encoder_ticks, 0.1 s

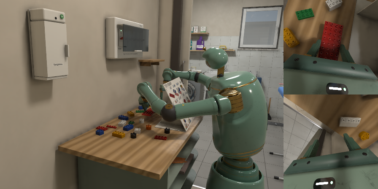R joints 126 74 -100 108 -122 117 -127, 495 -394 884, 0 1 -100, 85 53 0, 81. L joints 93 14 -64 79 -115 98 -71, 581 -44 877, -11 -57 -81, -98 20 0, 63. Torso joints 155. Base. Camera 391 1383 1276, 17 -97 -20, -98 -18 2
3481,2886,914,3280,659,3383,605,81,3109,2212,1325,2943,735,3163,1235,63,155,0,0,2048

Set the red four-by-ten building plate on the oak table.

3481,2886,914,3281,659,3383,606,81,3095,2308,1350,3050,734,3166,1302,53,155,0,0,2048
